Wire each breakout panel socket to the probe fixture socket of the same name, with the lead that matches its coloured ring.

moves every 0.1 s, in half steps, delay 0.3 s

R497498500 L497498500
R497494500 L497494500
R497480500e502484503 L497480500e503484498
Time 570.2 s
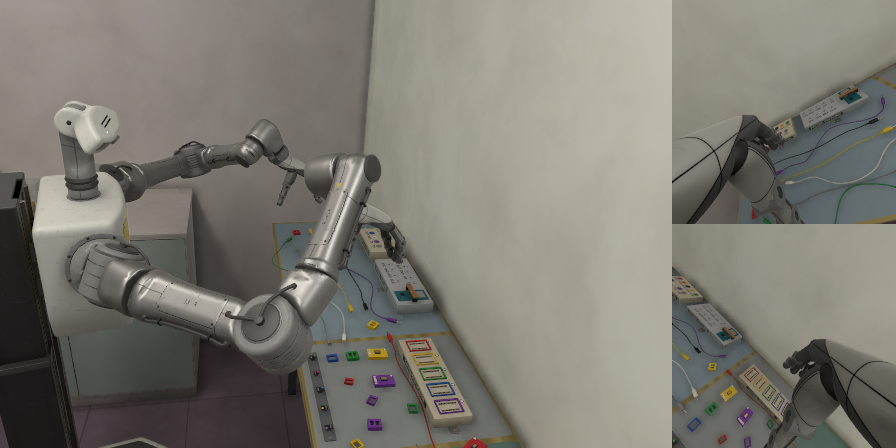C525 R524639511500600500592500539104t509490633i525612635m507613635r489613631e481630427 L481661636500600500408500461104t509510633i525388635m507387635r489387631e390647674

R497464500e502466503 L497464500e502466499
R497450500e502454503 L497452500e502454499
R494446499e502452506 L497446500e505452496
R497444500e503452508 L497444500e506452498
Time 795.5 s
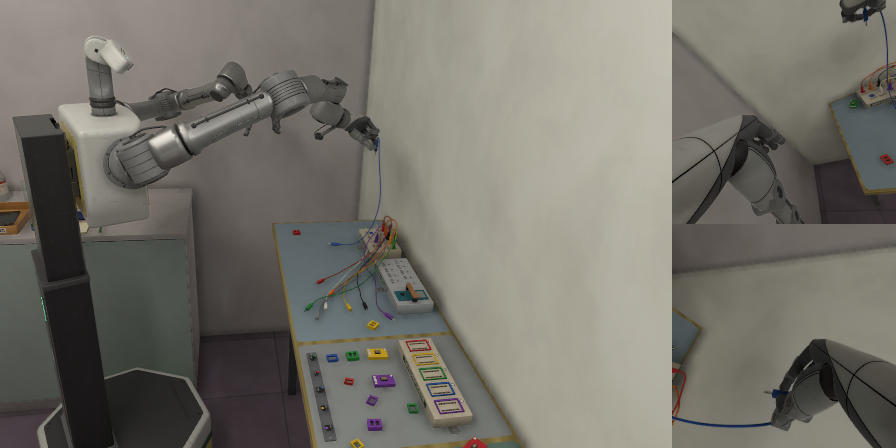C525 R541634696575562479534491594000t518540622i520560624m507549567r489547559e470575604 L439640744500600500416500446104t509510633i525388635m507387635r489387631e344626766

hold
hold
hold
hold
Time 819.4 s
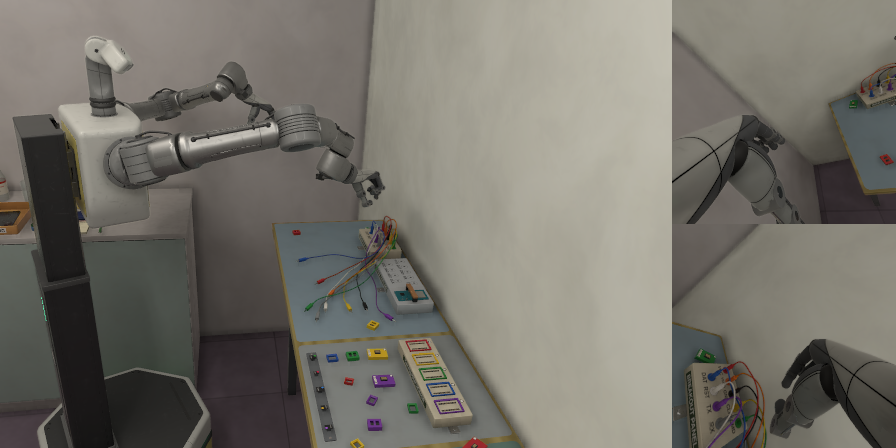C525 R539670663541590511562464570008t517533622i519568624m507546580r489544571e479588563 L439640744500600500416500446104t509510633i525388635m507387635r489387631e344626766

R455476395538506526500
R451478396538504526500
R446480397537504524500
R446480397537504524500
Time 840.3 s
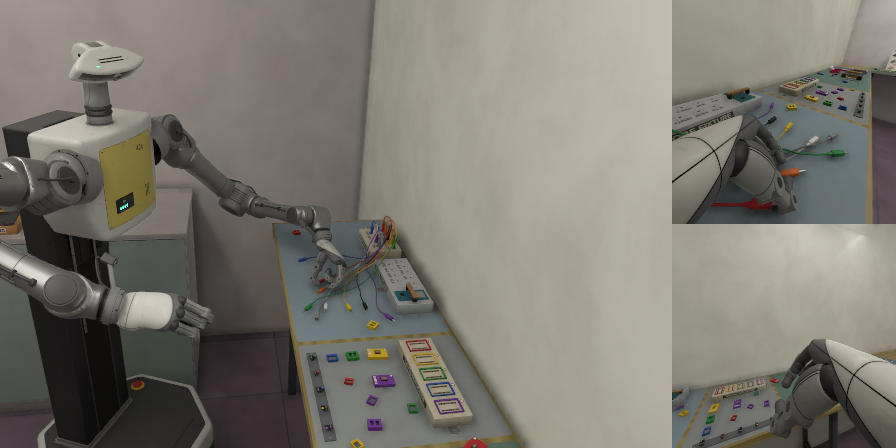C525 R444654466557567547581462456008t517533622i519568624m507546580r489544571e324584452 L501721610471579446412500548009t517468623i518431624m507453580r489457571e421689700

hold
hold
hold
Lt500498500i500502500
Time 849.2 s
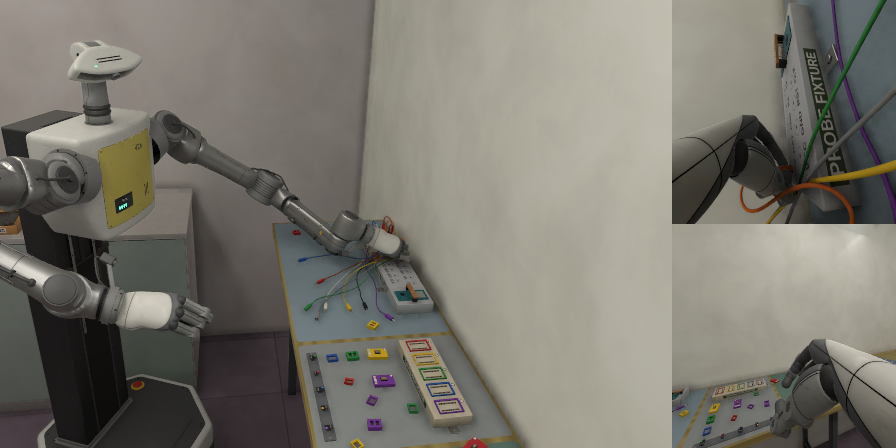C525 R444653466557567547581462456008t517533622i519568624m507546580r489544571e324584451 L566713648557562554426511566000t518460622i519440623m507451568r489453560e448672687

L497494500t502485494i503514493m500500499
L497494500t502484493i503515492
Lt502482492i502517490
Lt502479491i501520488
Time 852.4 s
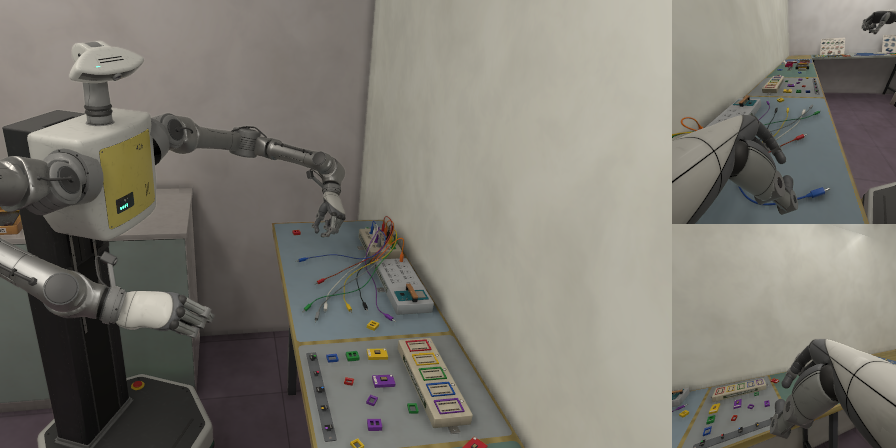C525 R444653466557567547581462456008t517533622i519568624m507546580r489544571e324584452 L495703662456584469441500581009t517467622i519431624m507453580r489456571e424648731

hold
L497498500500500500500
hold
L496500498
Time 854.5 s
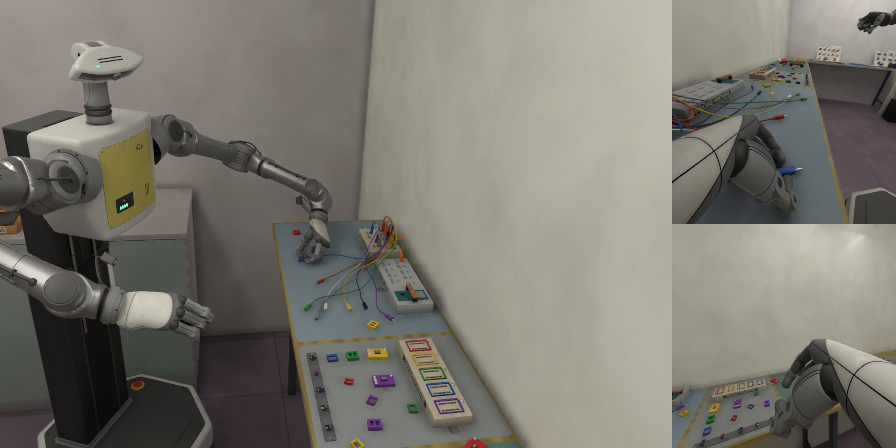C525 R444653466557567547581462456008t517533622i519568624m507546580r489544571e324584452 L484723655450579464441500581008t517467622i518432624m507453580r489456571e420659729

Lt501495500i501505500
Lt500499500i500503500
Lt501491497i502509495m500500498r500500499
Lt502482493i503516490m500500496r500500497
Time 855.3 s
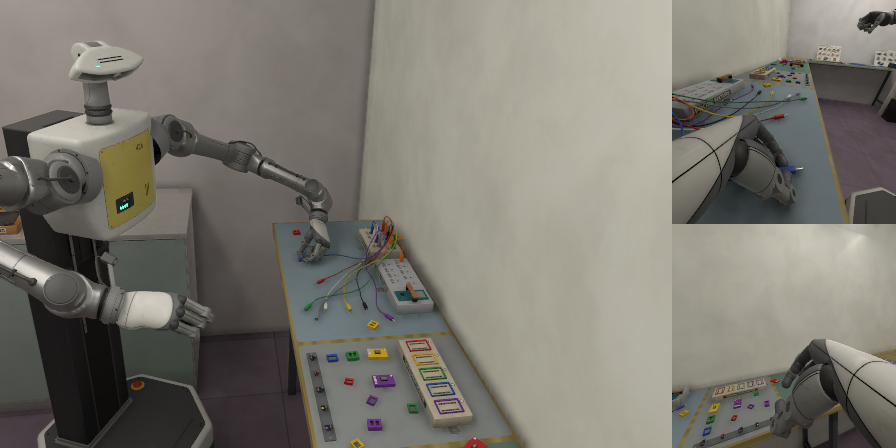C525 R444653466557567547581462456008t517533622i519568624m507546580r489544571e324584452 L484723655450579464441499581000t518461622i520440623m507453577r489456569e419659729

L498472501t501485494i502514493m500500497r500500497
L498468501t501490496i501509495m500500497r500499497
L498468501t501490496m500500497r500499497
L498472501t501490496m500500497r500499497
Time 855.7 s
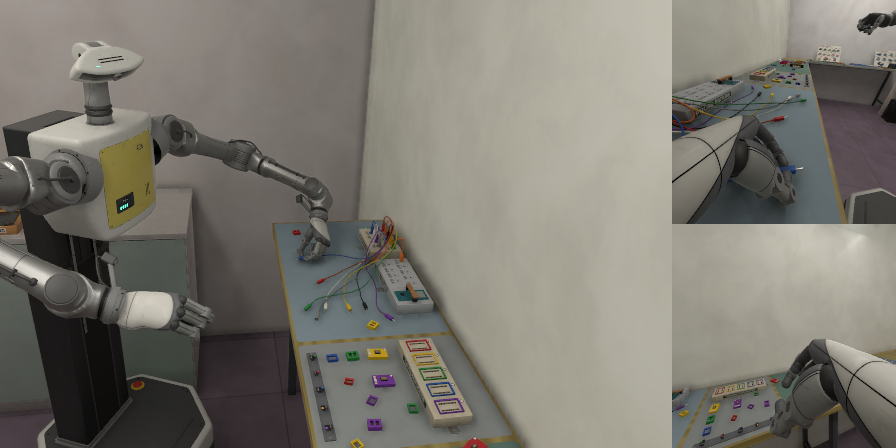C525 R445653466557567547581462456008t517533622i519568624m507546580r489544571e324584452 L484720655450579464441500581000t518460622i520440623m507453573r489456565e419658730

L498484501t501490496m500499497
hold
Lt501490496m500499498r500498499
hold
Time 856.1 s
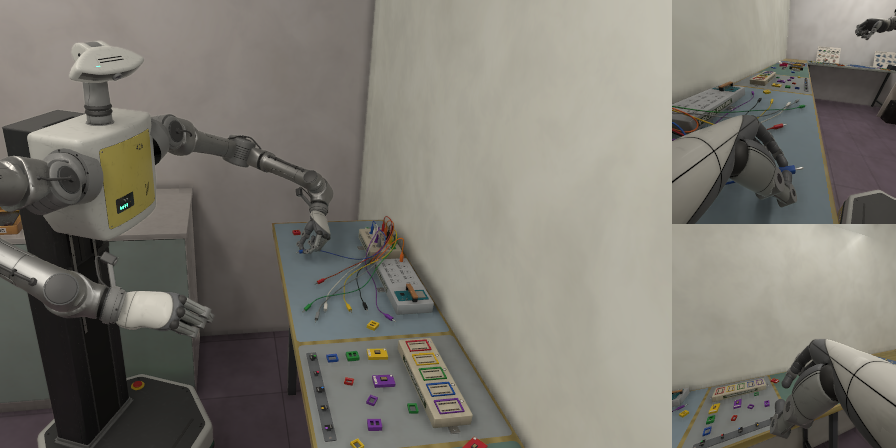C525 R444653466557567547581462456008t517533622i519568624m507546580r489544571e324584452 L484715655450579464441500581000t518461622i519440623m507453570r489455562e419655731

L500490500499500498500
L509460495504500492500
L520430489512498486500
L532410485520496477500
L543406484523496471500
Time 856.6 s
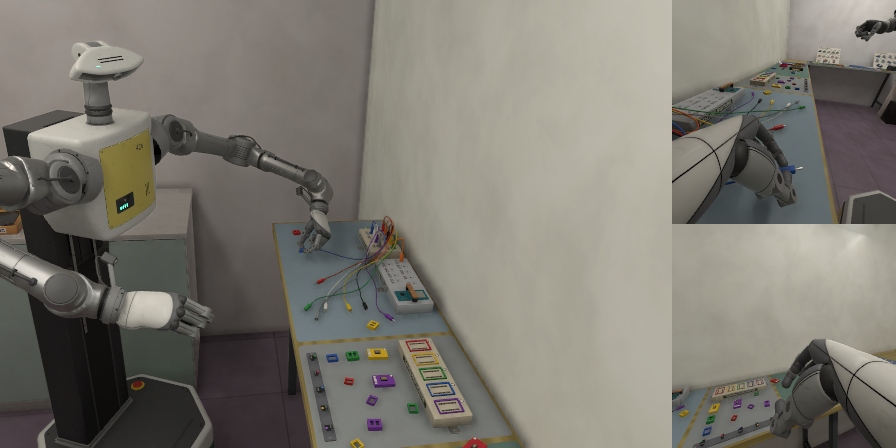C525 R444653466557567547581462456008t517533622i519568624m507546580r489544571e324584452 L484714655450579463441500581000t518461622i519440623m507452567r489453560e419655731

L555414482527494466500
L566430481529494462500
L575450479530494461500t501488496i502510495
L579468478532494460500t501486495i502513494
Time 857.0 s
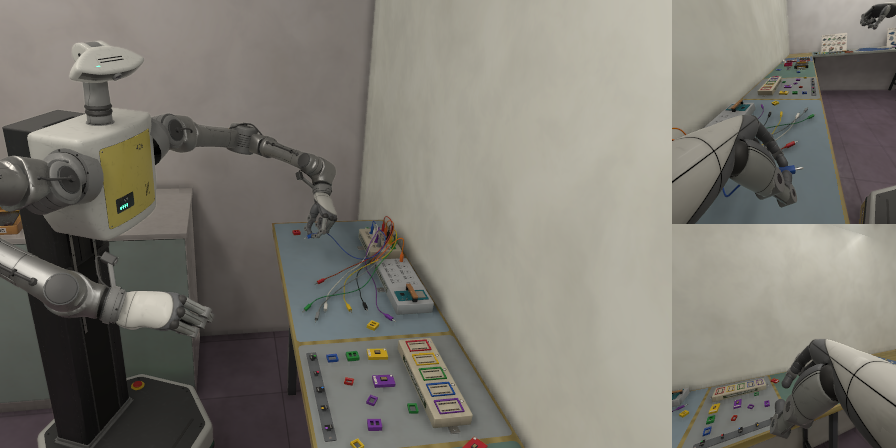C525 R444653466557567547581462456008t517533622i519568624m507546580r489544571e324584452 L492697652465590474439499579000t518461622i519440623m507452567r489453560e422643734

L581482479533494458500t502483493i503515492
L581492479532494457500t502481492i504517490
L583498480532494457500t502479491i504519489
L582502481533494458500t503477489i505521487
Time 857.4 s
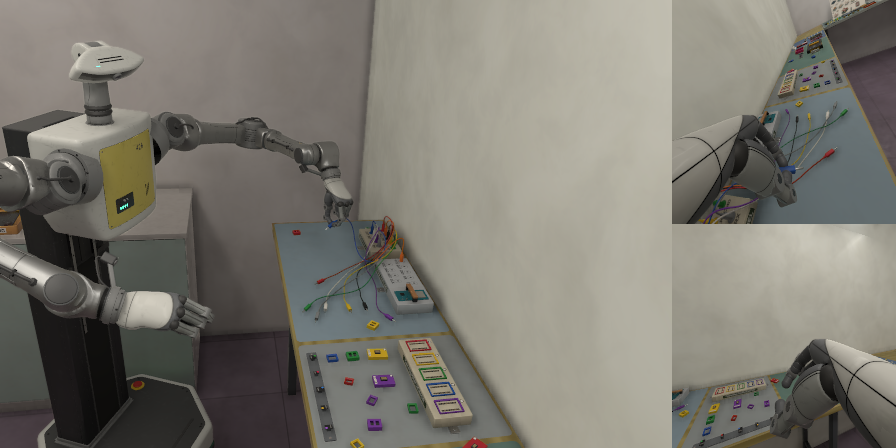C525 R444653466557567547581462456008t517533622i519568624m507546580r489544571e324584452 L509686649493600495435499576000t518461622i519440623m507452567r489453560e431638729

L585504481533494458500t503477489
L588506482533494458500t503477489
L591508479532494460500t503477489
L593514479530494461500t503477489
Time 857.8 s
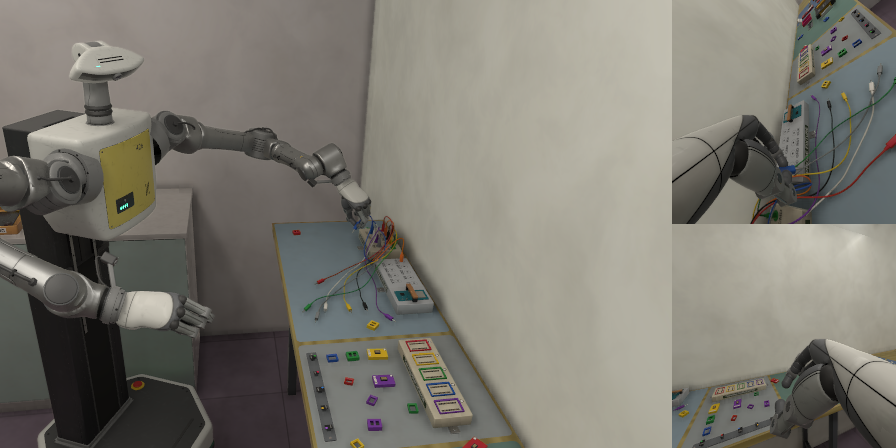C525 R444653466557567547581462456008t517533622i519568624m507546580r489544571e324584452 L529684645523596519432502573000t518460622i519440623m507452567r489453560e441645719

L598530481529494462500t503477489
L590552482527496466500t503477489e527548412
L564574487520498477500t503477489e513550426
L536584494513498484500t503477489e500552442
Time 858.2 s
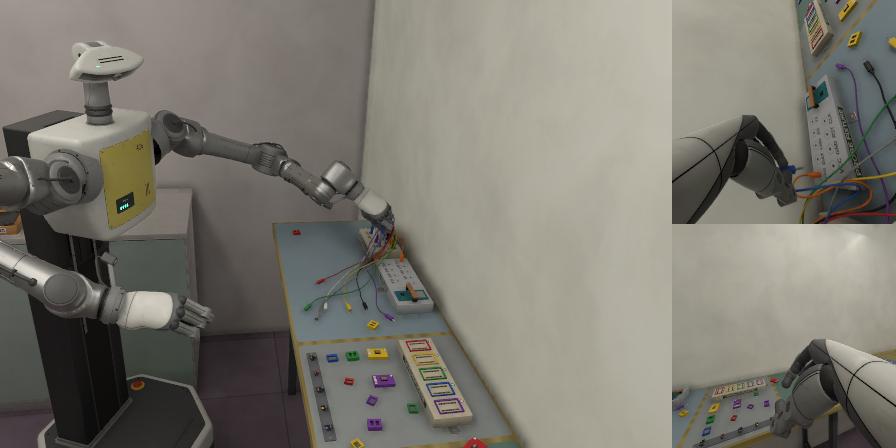C525 R444653466557567547581462456008t517533622i519568624m507546580r489544571e324583452 L550684641547578541429506571000t518460622i519440623m507452567r489453560e450654703

L514572499t503477489
L500552503t503477489
L497534505t502480491i504519489
L498520504t502485494i503513493m500499500r500500499
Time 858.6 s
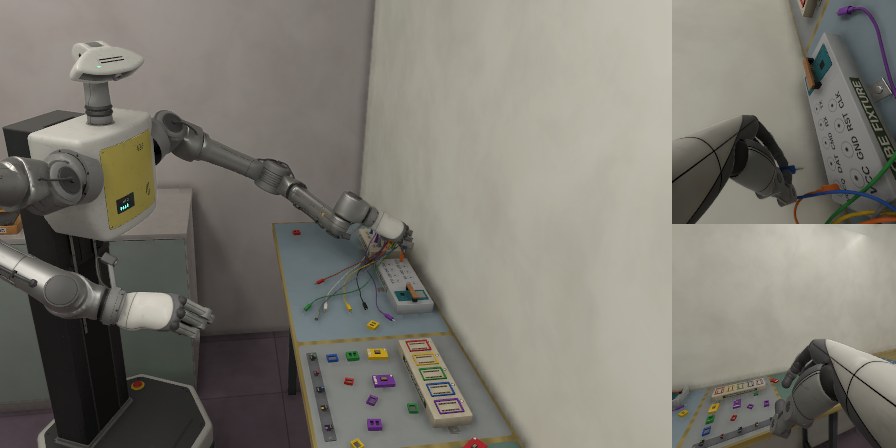C525 R445654466557567547581462456008t517533622i519568624m507546580r489544571e324583452 L567699638558561553428508569000t518460622i519440623m507452567r489453560e453665686

L498512501t501490496i502509496
Lt501490496
Lt501490496
Lt501490496i501510495r500500501
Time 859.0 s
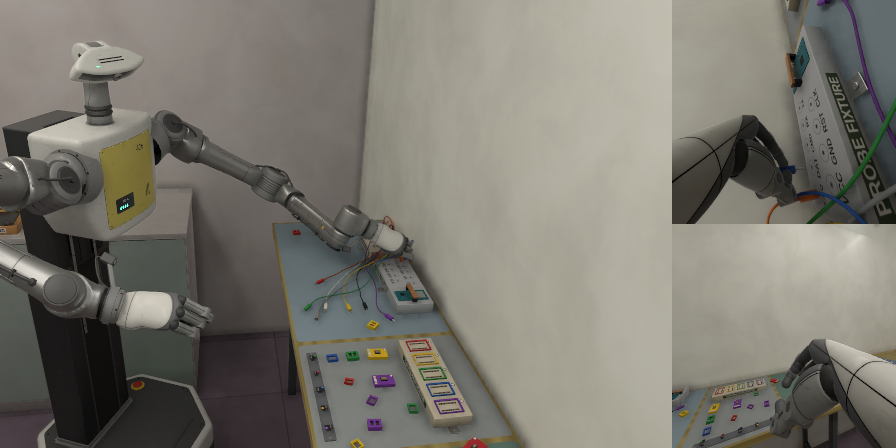C525 R444653466557567547581462456008t517533622i519568624m507546580r489544571e324583452 L567705639559561553429508570000t518460622i520440623m507451567r489453560e452668685

L498500504500502500500
L498504507499508498500
L496506508498512497500
L498506507499508498500
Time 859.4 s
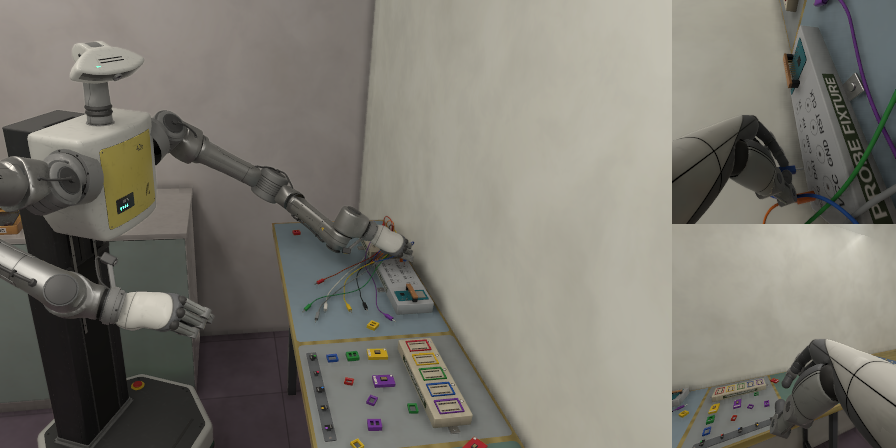C525 R444653466557567547581462456008t517533622i519568624m507546580r489544571e324583452 L567706638559561553429508570000t518460622i520440624m507451567r489453560e452668685

L498504504
L498506501
L498508501
L498508501
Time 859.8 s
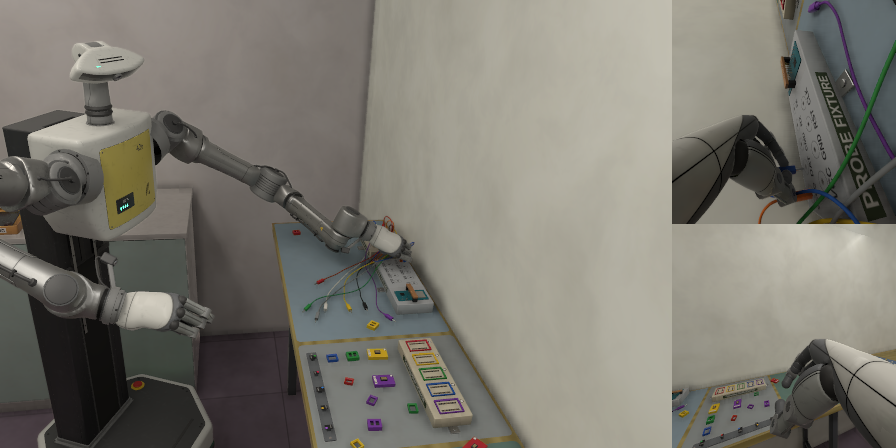C525 R444653466557567547581462456008t517533622i519568624m507546580r489544571e324583452 L567707639563560549433509574000t518460622i520440624m507451567r489453560e451668687

L498508504
Lt501487495i502513493
Lt501488496i502512494
Lt501486495i501514492
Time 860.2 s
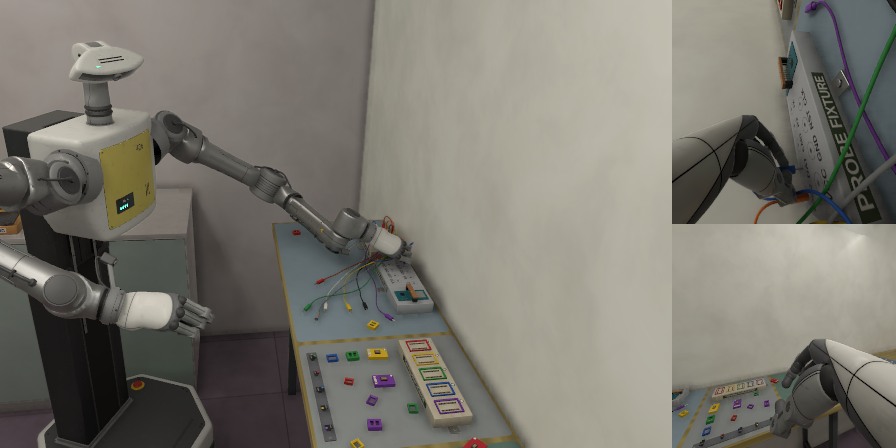C525 R444653466557567547581462456008t517533622i519568624m507546580r489544571e324583452 L567709639563561549433509574000t518460622i520440624m507451567r489453560e450669687

Lt501484494i501516491
Lt502480491i504519489
L500502503t503478490i505521487
L501508504499502498500t503477489i504523486
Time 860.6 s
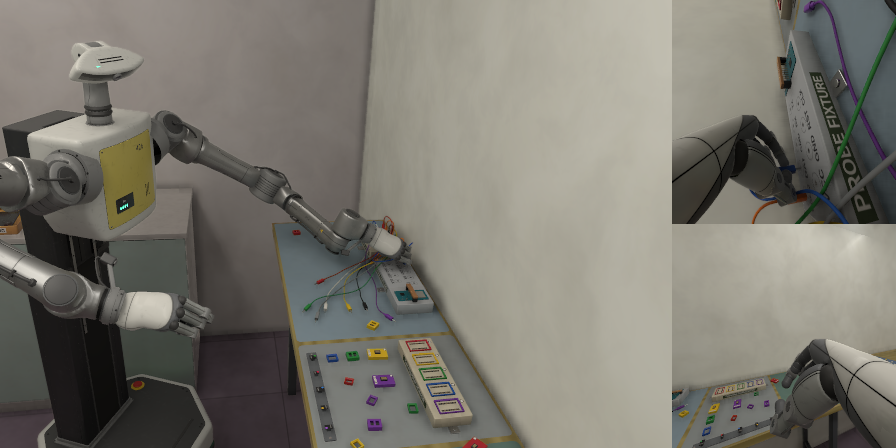C525 R444654466557567547581462456008t517533622i519568624m507546580r489544571e324583452 L567709639563561549433509574000t518460622i519440623m507451567r489453560e450669687

L501514504496502498500t502477489
L502516506495500497500t503477489
L502518506495500497500t503476489
L502522506t503476489
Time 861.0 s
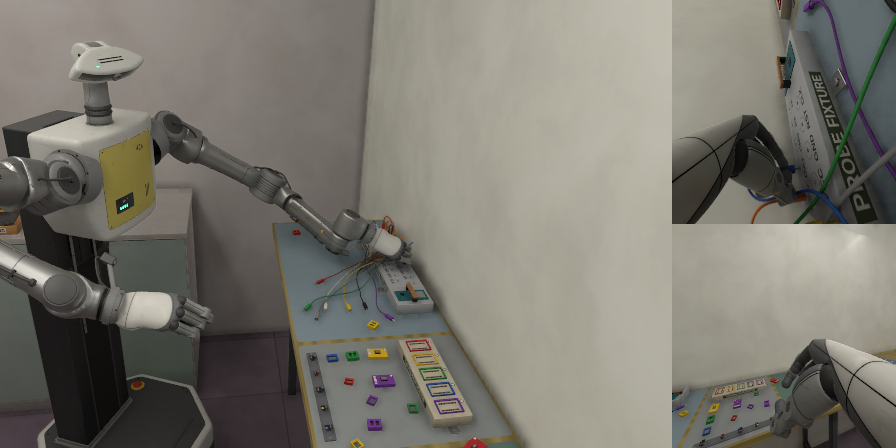C525 R444653466557567548581462456008t517533622i519568624m507546580r489544571e324583452 L567710639563560548434510574000t518460622i519440623m507451567r489453560e450670686

L502526506t503477490
Lt503477490i505522486
L503518508t503477490
Lt503477490
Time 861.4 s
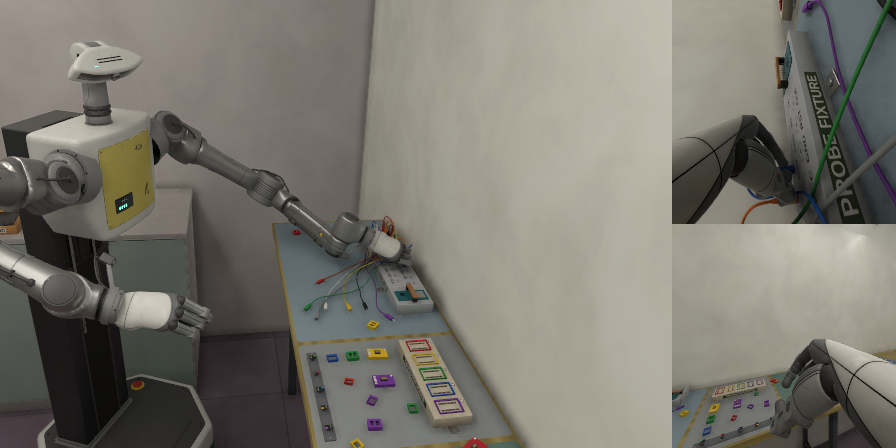C525 R444653466557567548581462456008t517533622i519568624m507546580r489544571e324584452 L567712639565561546434514574000t518460622i519440623m507451567r489453560e449672685

Lt503477490
Lt503477490
Lt503477490
Lt503477490
L501516507t503477490
Lt503477490
Lt503477490
Lt503477490
L498506504502498503500t503477490
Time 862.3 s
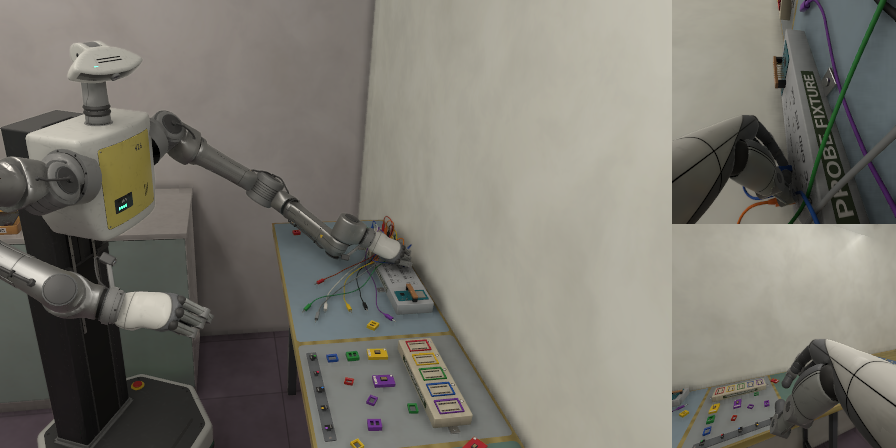C525 R444653466557567548581462456008t517533622i519568624m507546580r489544571e324584451 L567713639565561546434514574000t518460621i519440623m507451567r489453560e449673685

L497498502507498505500t503477490
L496496501t503477490
L496494501t503477490
Lt503477489
Lt503477489
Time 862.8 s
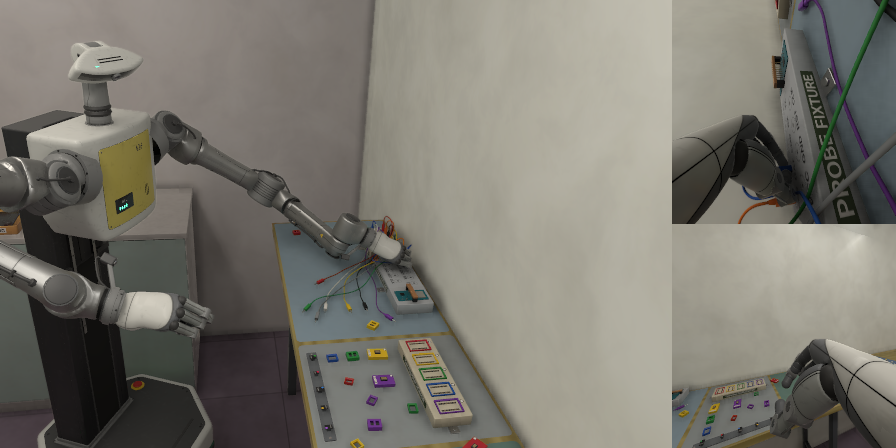C525 R445654466557567547581462456008t517533622i519568624m507546580r489544571e324584452 L567713639563561548433511574000t518460621i519440623m507451567r489453560e449672685

L497494502t503477489
Lt503477489
L497496502t503478489m500501501
L497498502t501484493i503515491m500501504r500501503
L497502502t500497498i501503497m500502508r500501505
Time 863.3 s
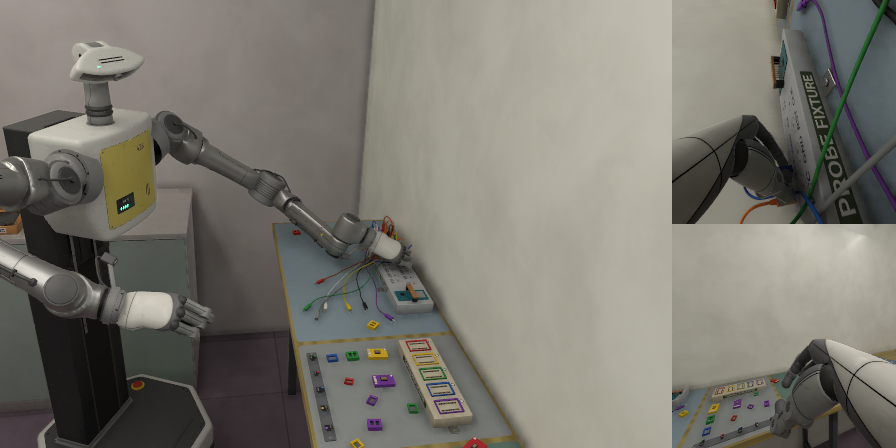C525 R445653466557567547581462456008t517533622i519568624m507546580r489544571e324583452 L567713639563561549433510574000t518460622i519440623m507451567r489453560e449671685

Lt499504500i499494500m499499508r500504508
L494494499t499506501i498494501m499500507r500503508
L484468490t499506501i498495501m500501505r500501505e506482513
L471440480498500501500t500503501i499498500
L459426471490500510500m500500502r500500501
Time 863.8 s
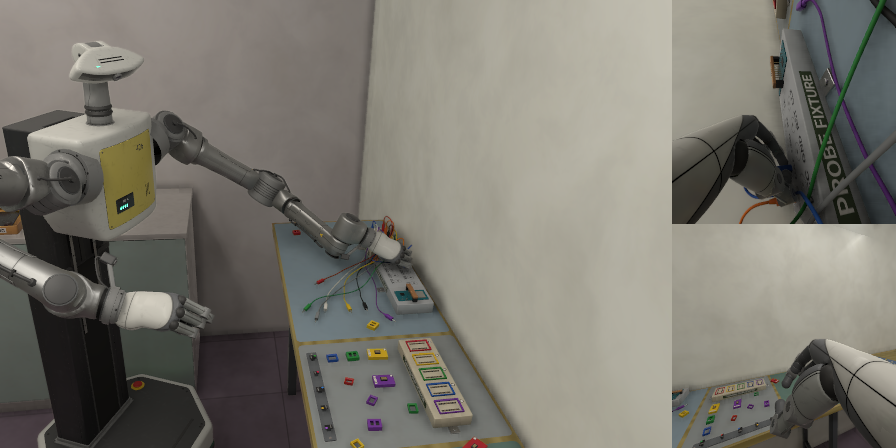C525 R444653466557567547581462456008t517533622i519568624m507546580r489544571e324583452 L567713639563561549433510574002t518462621i519436623m507452576r489456567e449672685

L454422470481500521500t500499500i500501500
L453422479474500528500
L452432487469500535500t500502500i500498500
L443454496466498537500
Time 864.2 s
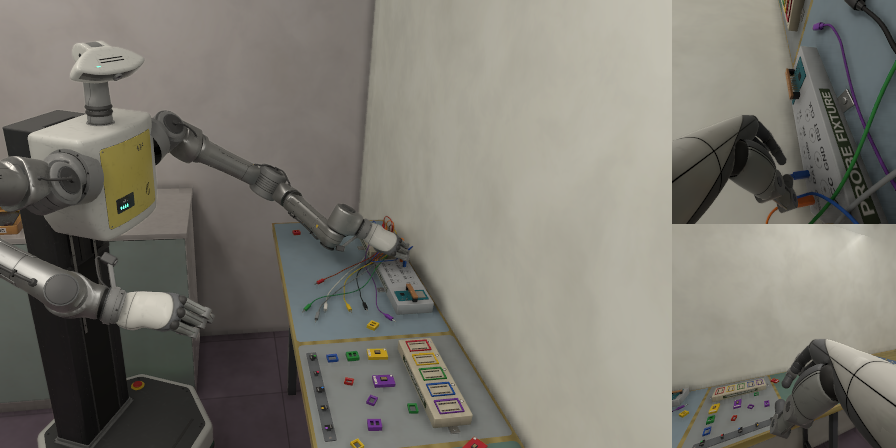C525 R444653466557567548581462456008t517533622i519568624m507546580r489544571e324583452 L560701634560566545433511573007t517466623i518433624m507453580r489457571e451664692

L436476503464498539500
L434492507464500539500
L435500508465500540500
L436504510464498541500
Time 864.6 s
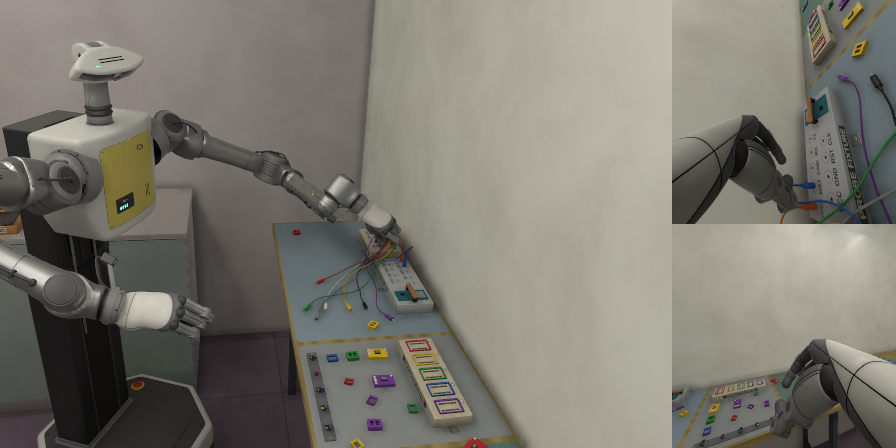C525 R444654466557567548581462456008t517533622i519568624m507546580r489544571e324583452 L549690631544585531430510571009t517467622i518431624m507453580r489457571e451657698

L438506508463498540500
L438510508463500540500e476488537
L439514510464500539500
L438520508464498539500
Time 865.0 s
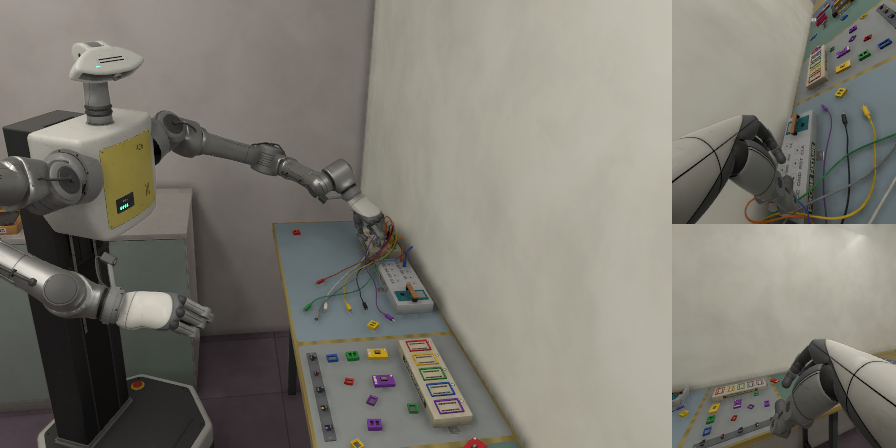C525 R444653466557567548581462456008t517533622i519568624m507546580r489544571e324583452 L533691631513599503427508568010t517467623i518431624m507453580r489457571e445653710

L438530506464498539500
L441544503464500539500
L448556503466500535500
L462564500472498530500
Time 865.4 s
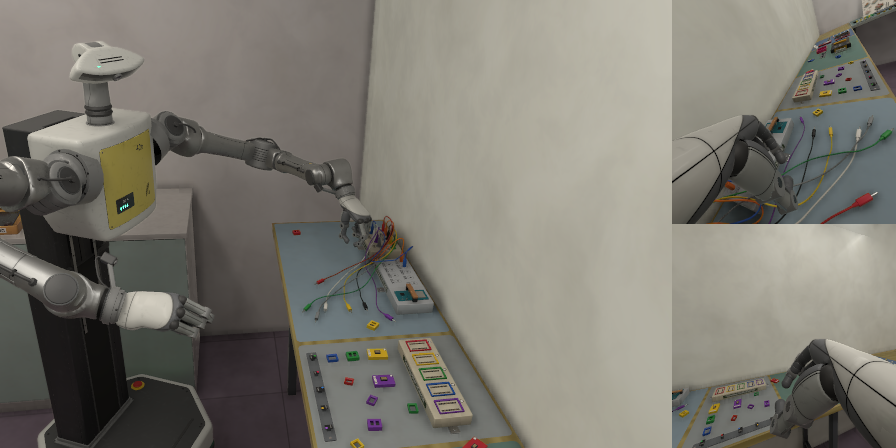C525 R444653466557567548581462456008t517533622i519568624m507546580r489544571e324584452 L520694631489597481425505566010t517467623i518431624m507453580r489457571e440652716

L472566497479498522500
L483564495486500514500
L492552496493500508500
L495526497
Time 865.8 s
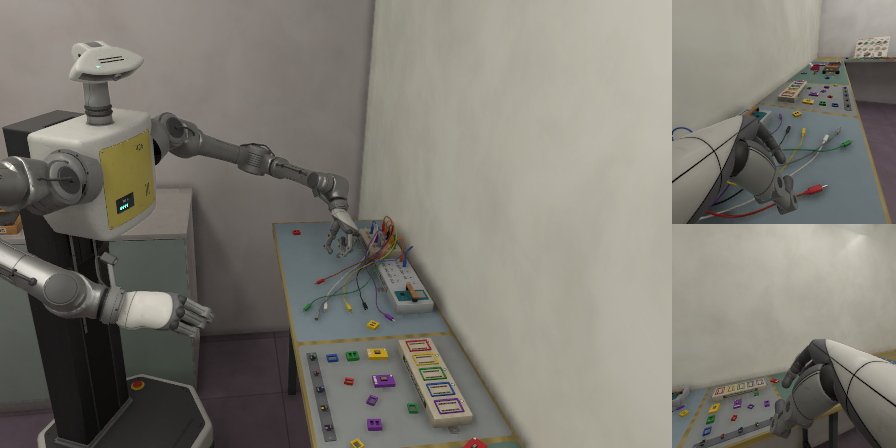C525 R444653466557567547581462456008t517533622i519568624m507546580r489544571e324584452 L508705630466584459424501565010t517467623i518431624m507453580r489457571e434659718

L497506500
hold
hold
L488504489
